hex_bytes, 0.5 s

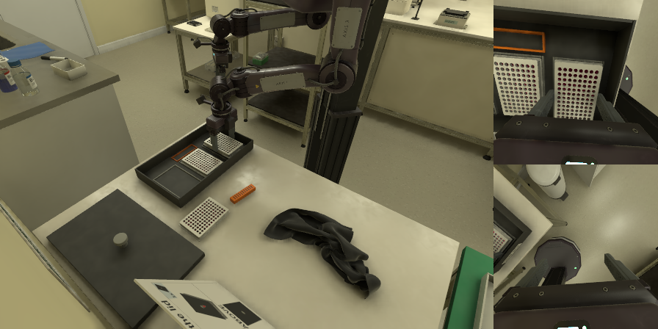R -108 529 1095, -7 100 -1, -21 0 98, 110. L -82 633 816, 0 100 0, 62 0 79, 80. Base. Camera 671, 0 67 74, 100 0 0

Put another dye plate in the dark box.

8008008008008008000007FF8098687FF7FA7E558E800800800
